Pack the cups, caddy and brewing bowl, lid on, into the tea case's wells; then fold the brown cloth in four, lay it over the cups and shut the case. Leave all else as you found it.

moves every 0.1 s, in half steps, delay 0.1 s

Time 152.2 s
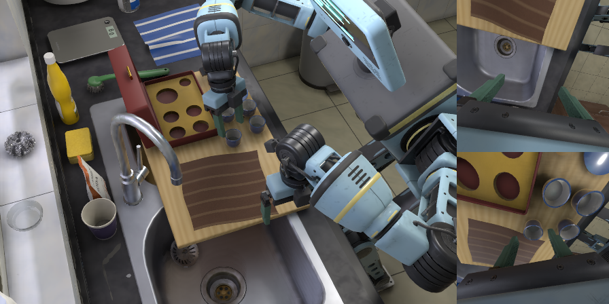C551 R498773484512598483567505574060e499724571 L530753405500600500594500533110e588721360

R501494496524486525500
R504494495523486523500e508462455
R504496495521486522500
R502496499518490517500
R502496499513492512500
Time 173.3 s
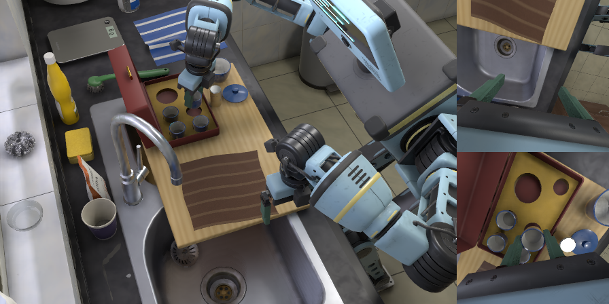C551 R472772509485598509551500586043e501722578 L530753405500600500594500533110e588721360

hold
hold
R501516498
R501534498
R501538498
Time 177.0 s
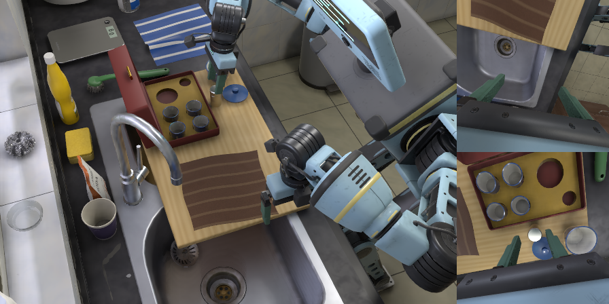C551 R487769518483598494467500595051e509725596 L530753405500600500594500533110e588721360

R498542501
R500528500
R500516500
R500508500
hold
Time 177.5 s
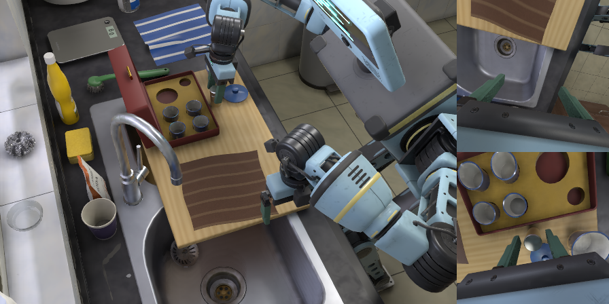C551 R487777519483598494468500595051e508729598 L530753405500600500594500533110e588721360

hold
R500500500500500500474
hold
hold
hold
hold
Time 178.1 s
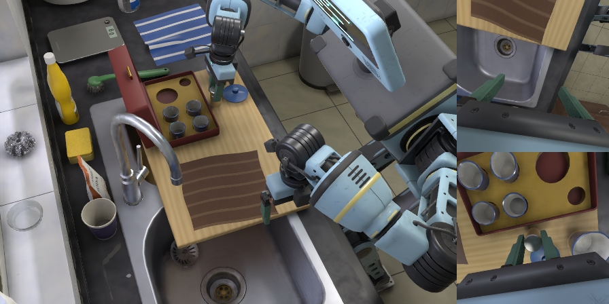C551 R487777519483598494468500595031e508729598 L530753405500600500594500533110e588721360

hold
R500496500500500500491
R500480500
R498460501
R484444514e508476500
R467440530e514478510
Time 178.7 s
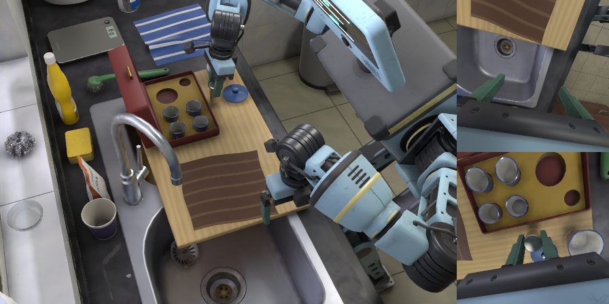C551 R486772519483598494467500595031e509728597 L530753405500600500594500533110e588721360

R448460544e516492519
R436486553
R432504558
R435510555
R448514544
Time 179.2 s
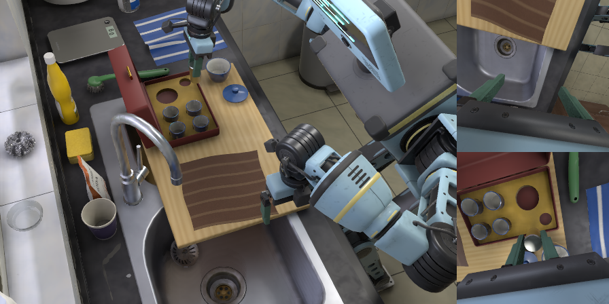C551 R471765532484598494468500595031e512727602 L530753405500600500594500533110e588721360

R463518529
R481512516
R495504505
R500500500500500500500
hold
hold
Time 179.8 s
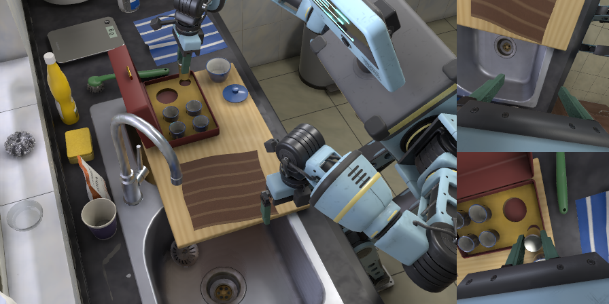C551 R464768538483598494468500595031e513730605 L530753405500600500594500533110e588721360

R498516499
R498532499
R498534499
R500526500
R500520500
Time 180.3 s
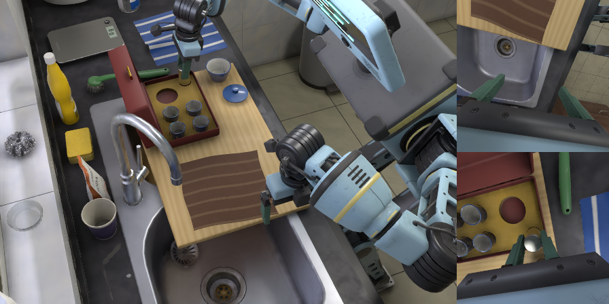C551 R464774538483598494468500595031e513732605 L530753405500600500594500533110e588721360

R500512500500500500510
R500506500500500500509
hold
hold
hold
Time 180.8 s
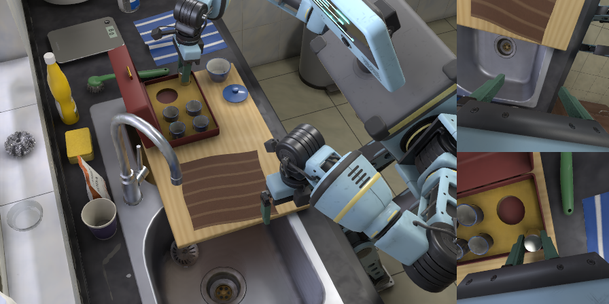C551 R464776538483598494468500595031e513733605 L530753405500600500594500533110e588721360

hold
R500496500
R500472500e501482496
R506448502500500500540
R537448515500500500540
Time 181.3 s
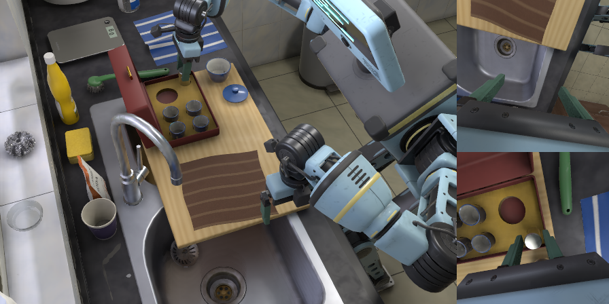C551 R464773538483598494468500595040e513732605 L530753405500600500594500533110e588721360

R571464528500500500540
R589484537500500500532
R590500535
R573506529
R550504520
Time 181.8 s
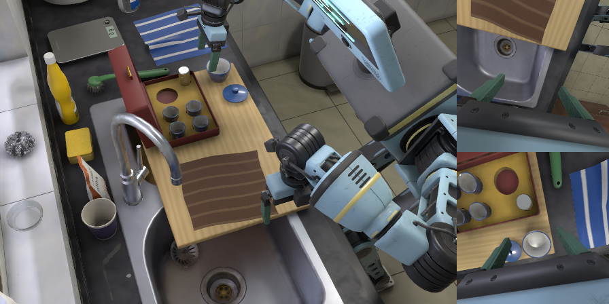C551 R483766545483598494467500595092e522732615 L530753405500600500594500533110e588721360

R530502512
R517502507
hold
hold
hold
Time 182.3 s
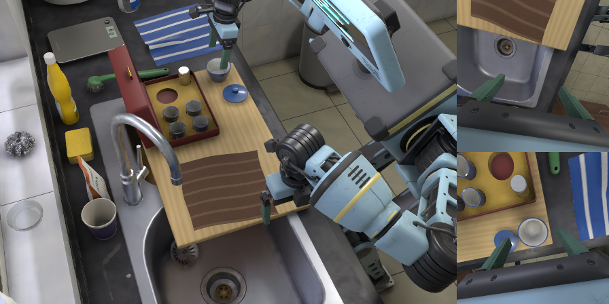C551 R489767547483598494468500595092e527734619 L530753405500600500594500533110e588721360

R502504501500506500500
R502510501500514500500e502496501
R502514501500518500500e501494498
R502514499500520500500
R502514499500520500500
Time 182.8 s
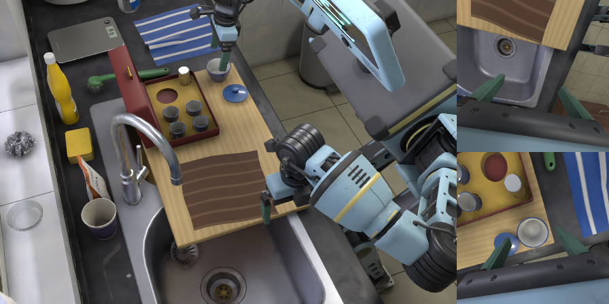C551 R489769547483598496477500597092e527734619 L530753405500600500594500533110e588721360

R502514501500520500500
R502522501500516500500
R502530501500512500500
R500530500
R500526500500502500500
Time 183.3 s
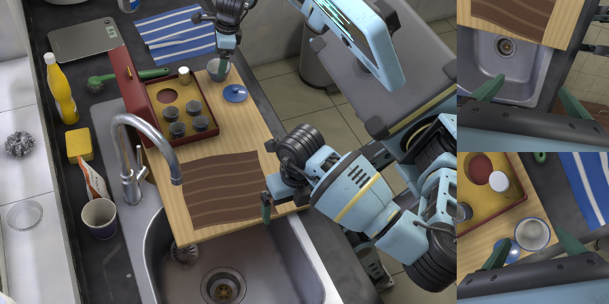C551 R490775547483598499492500600092e526735619 L530753405500600500594500533110e588721360

R500520500
R500514500
hold
hold
R500500500500500500475
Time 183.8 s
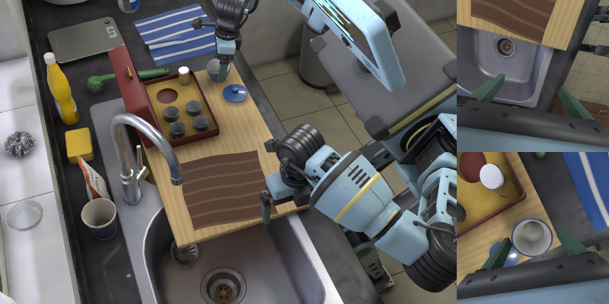C551 R490779547483598499492500600092e527737619 L530753405500600500594500533110e588721360

hold
hold
hold
R500496500
R500472500
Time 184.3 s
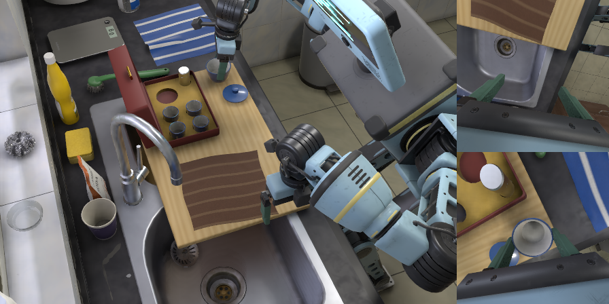C551 R490779547483598499492500600073e527737619 L530753405500600500594500533110e588721360

R498442499500500500492
R486418490
R469414479e470456465
R440440461e458458451
R417470448e447470437
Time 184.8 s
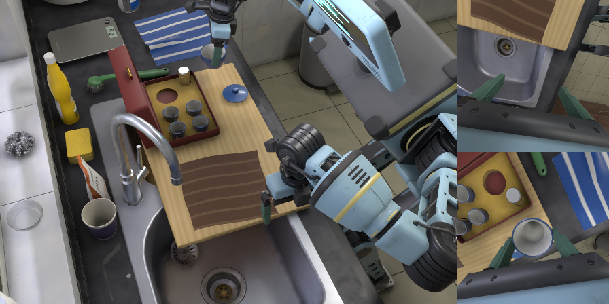C551 R485762544483598499492500600073e523731615 L530753405500600500594500533110e588721360

R406492441e443478428
R405500438e450480428
R410510442
R419518448
R440526462
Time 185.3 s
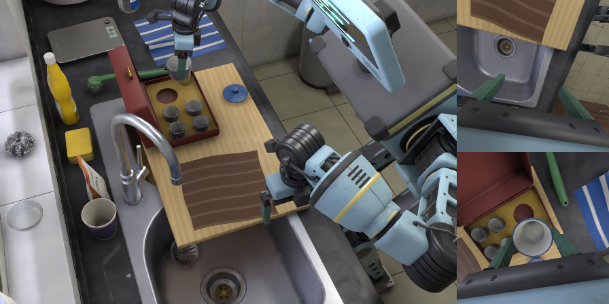C551 R461761529483599499492500600073e509724596 L530753405500600500594500533110e588721360

R465530478
R482522491
R491514495
hold
R498502499
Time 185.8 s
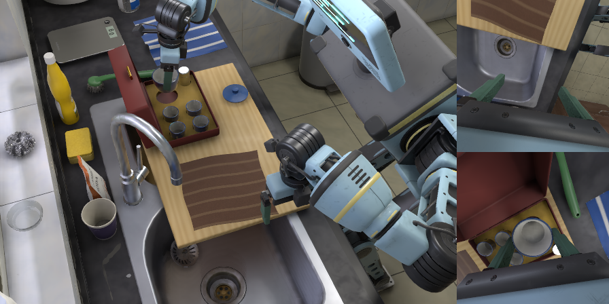C551 R453766525483598499492500600073e504726589 L530753405500600500594500533110e588721360

hold
hold
hold
R498514499
R496530499
R496540499
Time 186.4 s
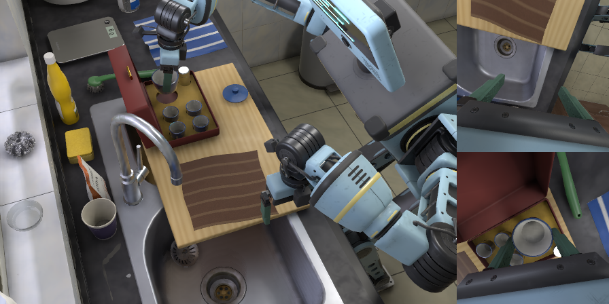C551 R453769524483598499492500600073e504727589 L530753405500600500594500533110e588721360

R496540499
R499530498
R501522498
R500514500
R500510500500500500510
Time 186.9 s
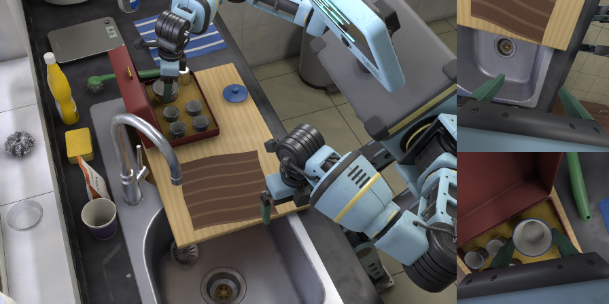C551 R453777524483598499492500600073e503731589 L530753405500600500594500533110e588721360

hold
hold
hold
R500496500
R500474500e504480499
R506448500e505472497
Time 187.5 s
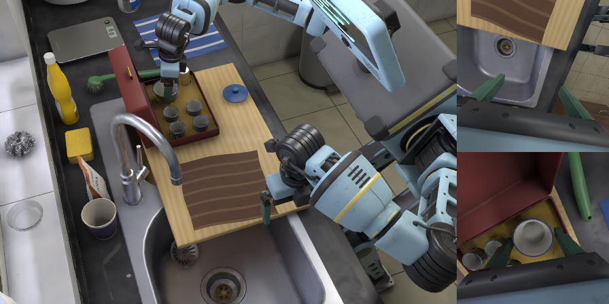C551 R453778524483598499492500600083e503731589 L530753405500600500594500533110e588721360

R536444504500494500500e513476514
R569456507500488500500
R591476509500484500500
R606492509500482500460
R609500510501482498460
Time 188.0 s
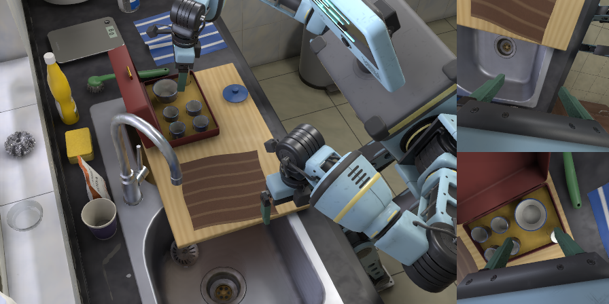C551 R465766525482598497485500599083e507726595 L530753405500600500594500533110e588721360

R609502510501482498460e528500541
R609508510501482498472e527498537
R606516509501484498500
R583526507501490498500
R557532503
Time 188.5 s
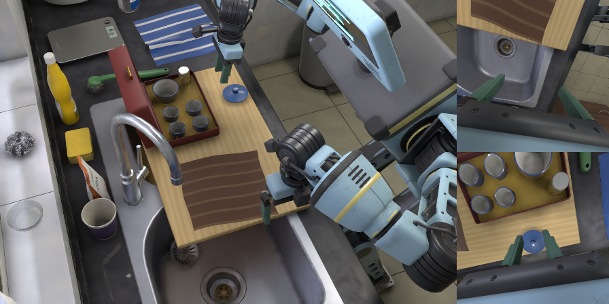C551 R494767527483598494469500595040e515727605 L530753405500600500594500533110e588721360

R531522502
R510508501
hold
hold
hold
R499520498
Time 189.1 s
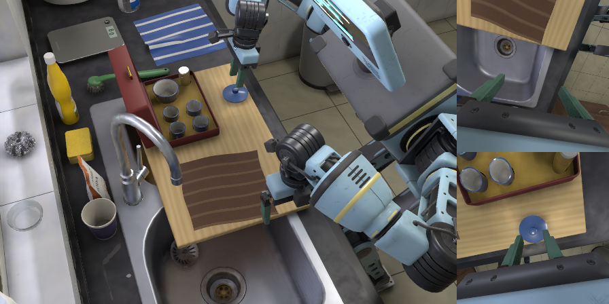C551 R502772528484598494467500595040e516729607 L530753405500600500594500533110e588721360

R495540496
R494544498
R496534499
R501522498
R500514500e502496501
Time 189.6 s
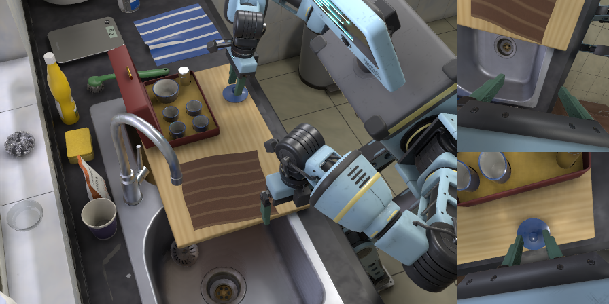C551 R501780527484599494467500595040e515732607 L530753405500600500594500533110e588721360

R500506500e502496501
hold
hold
R500500500500500500472
R500500500
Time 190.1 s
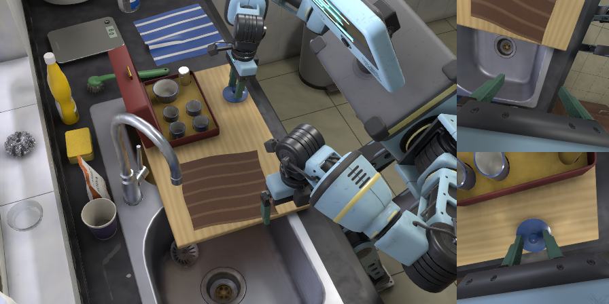C551 R501782527484599494467500595040e515732607 L530753405500600500594500533110e588721360

hold
hold
R500496500
R500476500500500500492
R498452499
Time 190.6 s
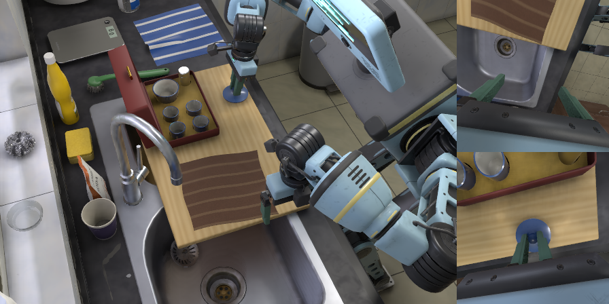C551 R501781527484599494467500595018e515732607 L530753405500600500594500533110e588721360

R492428498
R480416498e501464490
R451432497
R422460495
R406484495
